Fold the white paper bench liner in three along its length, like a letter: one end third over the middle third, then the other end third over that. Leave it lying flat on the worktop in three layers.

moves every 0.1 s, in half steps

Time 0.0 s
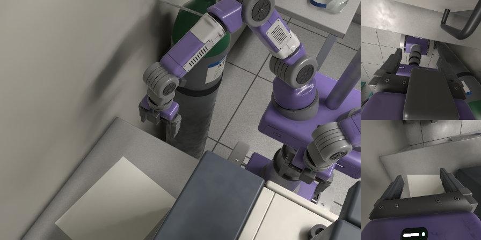C559 R495761401500600500587500451094e550675444 L593753356500600500413500549094e659666377

R500500500500500500483
R497506488500486500500
R489514470500464500467
R484524453500448500500
R480532443500438500460
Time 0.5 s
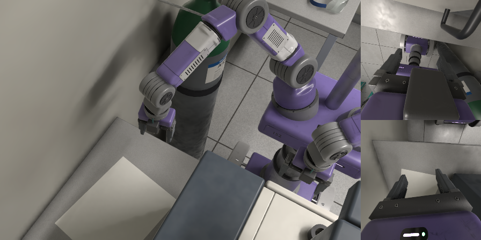C559 R493765394500600500597500478066e547678440 L593753356500600500413500549094e659666377

R481538441500434500471
R480540443500434500469
R481544445498434501500
R481550447498434501500
R484554453501434502500
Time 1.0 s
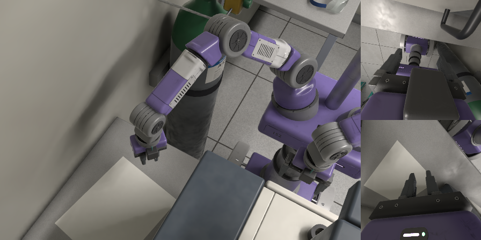C559 R487777379500600500592500539028e537690430 L593753356500600500413500549094e659666377

R487560460500434500500
R489558470498438501500
R492554482498446501500
R498542490500462500500
R498530496500480500500
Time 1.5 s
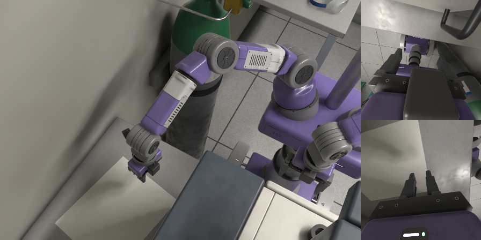C559 R485790373501600500566499575028e531702424 L593753356500600500413500549094e659666377

R499514498
hold
R500500500
hold
hold
R498520501
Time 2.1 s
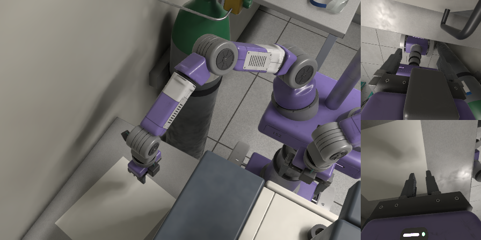C559 R485792373500600500564500577028e531703424 L593753356500600500413500549094e659666377

R494550501
R492560501
R496548500
R500532500
R501522502
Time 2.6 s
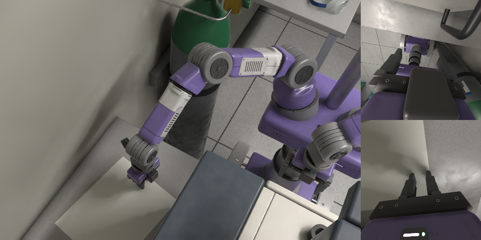C559 R484804373500600500564500577028e528709422 L593753356500600500413500549094e659666377

R501514502
R500506500
R500504500
hold
R500504500500500500491
R501506502
R503506503500500500490
R505506507
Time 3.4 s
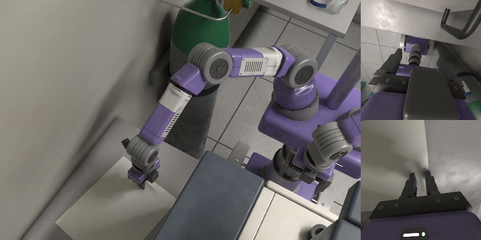C559 R484805373500600500564500577019e528710422 L593753356500600500413500549094e659666377

R505508507500500500491
R505508507502500499491
R505508507502500499495
R505508507
R506506508
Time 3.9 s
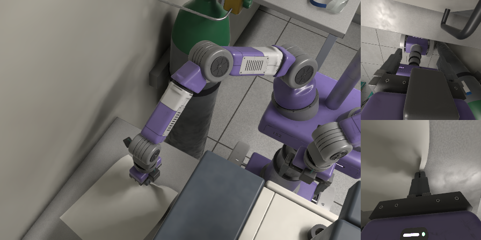C559 R485805374499600500564500577002e528708423 L593753356500600500413500549094e659666377

R507506510
R506504508
R509500511
R513494516
R523490527
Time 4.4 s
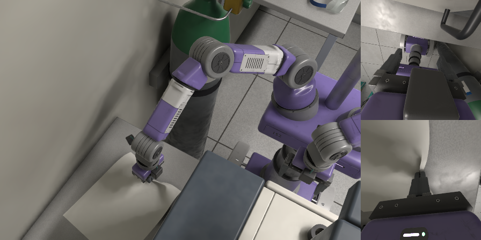C559 R488805377500600500564500577002e529705425 L593753356500600500413500549094e659666377

R533492542
R546498556
R553500567
R558500573
R560500574
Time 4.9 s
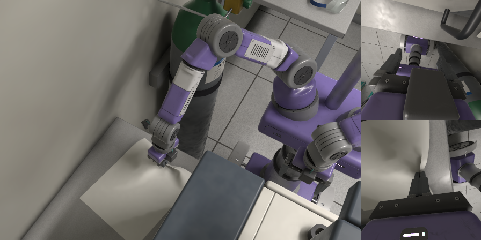C559 R500804392500600500564500577002e534693435 L593753356500600500413500549094e659666377

R559500570
R555500566
R545498553
R533494540
R516480521
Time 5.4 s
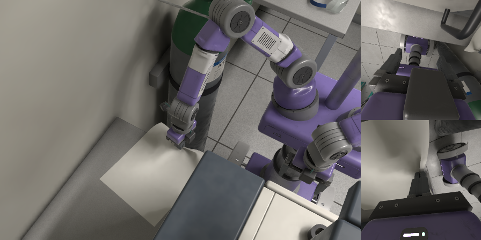C559 R513803408500600500564500577002e540684443 L593753356500600500413500549094e659666377

R502460504
R489446485501500497500
R477440473505500496500
R468450462513500490500
R462468453523500482500
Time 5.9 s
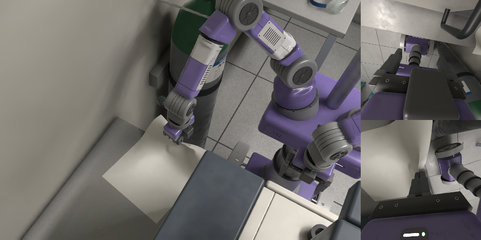C559 R509790404503600504564495577002e543681443 L593753356500600500413500549094e659666377

R471484463521500482500
hold
R499498498
hold
hold
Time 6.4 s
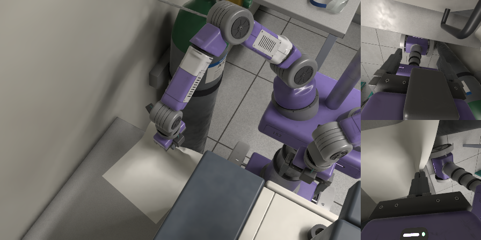C559 R506788399511598513563483576002e539686438 L593753356500600500413500549094e659666377

R483506481513502490500
R471510463525502478500
R468520457530502474500
R469528463529502477500
R474534470523500482500
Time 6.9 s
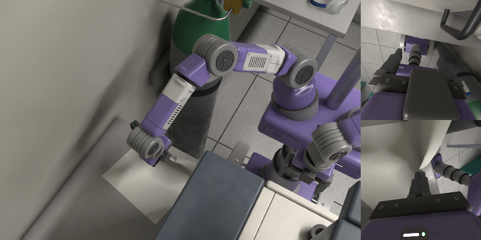C559 R499791391528591532559458569002e530706422 L593753356500600500413500549094e659666377

R478540475513500490512
R483544481499500503500
R487544486486500513518
R492530492482500514500
R497512497484500513500
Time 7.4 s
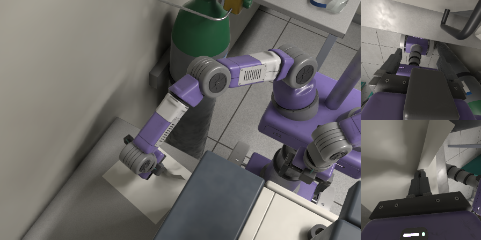C559 R495802387526592530559460570012e528716417 L593753356500600500413500549094e659666377

R497480497481500517500e509438546
R500452500475500522494
R508444509470500526500
R517456519470500526500
R523486529471500523500
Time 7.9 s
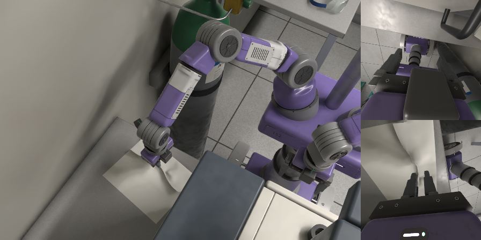C559 R496793388508599511564486575020e534694432 L593753356500600500413500549094e659666377

R528516534476500519500
R521542524485500511500
R509556507494500502516
R502554499
R497542499500500500531
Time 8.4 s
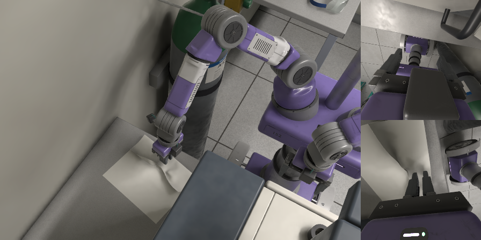C559 R501802393497600496565505576016e535691437 L593753356500600500413500549094e659666377

R495520493
R493504488500500500531
R490504487500500500500
R487504486500500500519
R487504484
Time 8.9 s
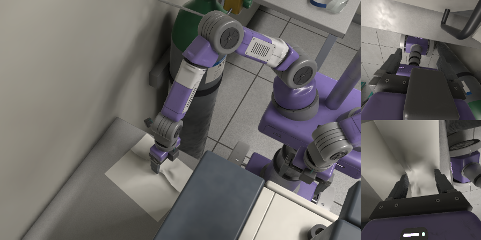C559 R499804391497600496565505576068e533694435 L593753356500600500413500549094e659666377

R490504487
R487504484
R487504484
R492504491502500499500
R498500496503500497500
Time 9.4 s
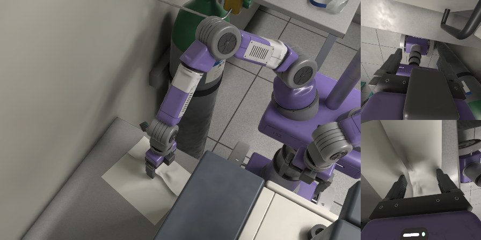C559 R496804387497600497565504576077e532696433 L593753356500600500413500549094e659666377

R515468504503500497500
R533434505503500497469
R559436485504500498500
R577464460
R572500449
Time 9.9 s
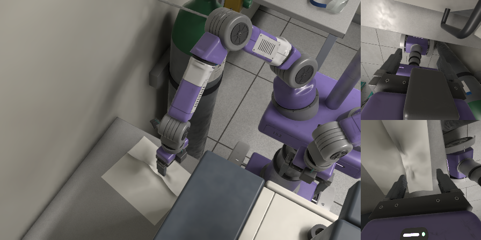C559 R507793384500600500565500576077e538688433 L593753356500600500413500549094e659666377

R556526454
R533542470
R511546484500500500512
R498542490
R494532492
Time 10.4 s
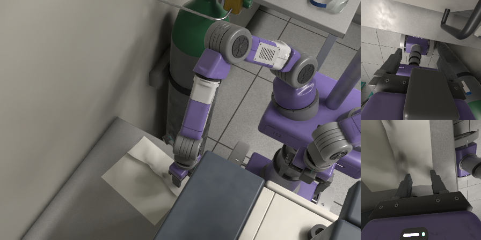C559 R515803376500600500565500576056e537692425 L593753356500600500413500549094e659666377

R497518497
R498500501
R493470505
R487440510499500498490
R468444531500500500486
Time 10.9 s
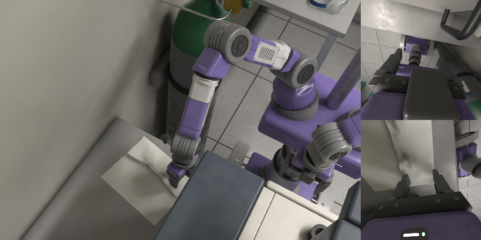C559 R513801376500600500565500576060e538690427 L593753356500600500413500549094e659666377

R450466550
R438484557
R435490556
R436496558
R438502559
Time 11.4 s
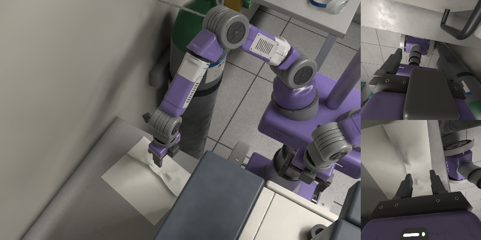C559 R499793390500600500565500576046e536689437 L593753356500600500413500549094e659666377

R438508559
R439516555500500500514
R448532542
R461548526
R477550508
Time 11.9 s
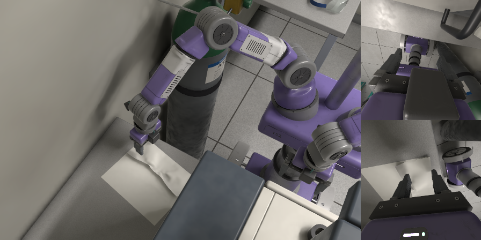C559 R484798403500600500565500576054e530697441 L593753356500600500413500549094e659666377

R490538498
R497520497
hold
hold
hold
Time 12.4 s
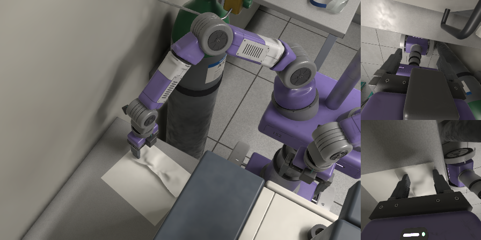C559 R482805404500600500565500576060e528700440 L593753356500600500413500549094e659666377

R499478498
R496454491500500500490
R489448470500500500490
R486458447500500500468
R486472421
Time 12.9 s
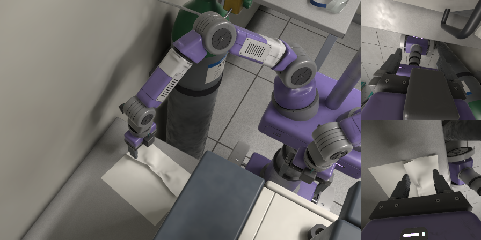C559 R480795398500600500565500576060e530698438 L593753356500600500413500549094e659666377

R485482404
R487490394
R490498396
R493506407
R496512425
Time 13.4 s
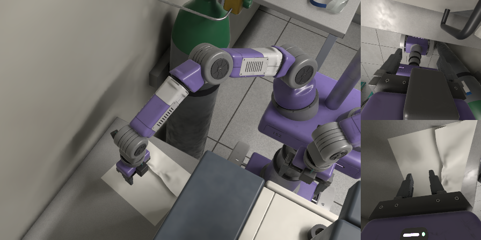C559 R477793371500600500565500576035e528711420 L593753356500600500413500549094e659666377

R497514449
R499516472
R498510490
hold
hold
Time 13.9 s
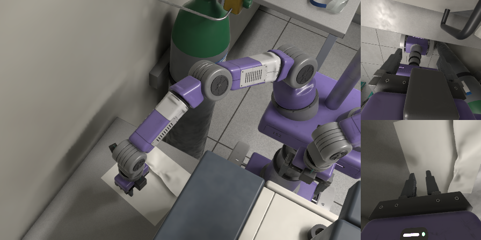C559 R476796364500600500565500576028e529717414 L593753356500600500413500549094e659666377

hold
R493522490
R488544483
R492546486
R496532495
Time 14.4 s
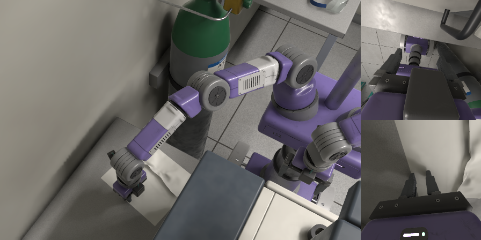C559 R474804362500600500565500576028e528725410 L593753356500600500413500549094e659666377

R500518500
R500510500500500500491
R499508498
R497508497500500500490
R496508495500500500490
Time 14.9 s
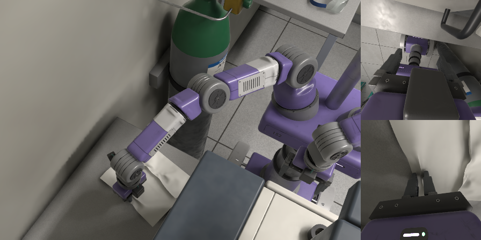C559 R474805361500600500565500576014e528727410 L593753356500600500413500549094e659666377

R496508495500500500491
R498508494500500500493
R498508496
R498508496500500500495
R498508494
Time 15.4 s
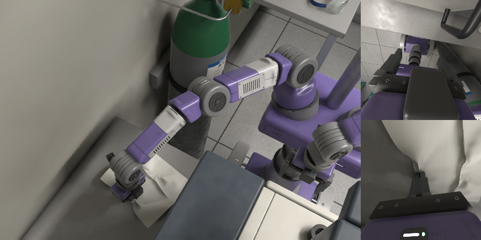C559 R473805360499600500565500576002e529729408 L593753356500600500413500549094e659666377

R496506495
R497502497
R499494498
R500484500
R503464503
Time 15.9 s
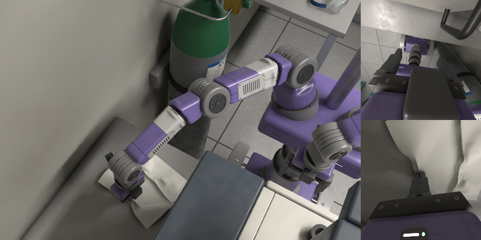C559 R473803360500600500565500576002e529730408 L593753356500600500413500549094e659666377

R508448509
R516440521496500502500
R524442531493500505500
R529456537487500510500e506394578
R534474538482500514500
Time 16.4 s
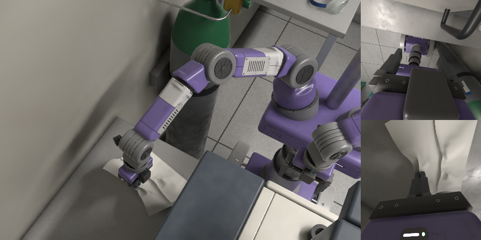C559 R478790366495600495565507575002e530707420 L593753356500600500413500549094e659666377

R529486531484500513500
R516494517490498507500
hold
hold
hold
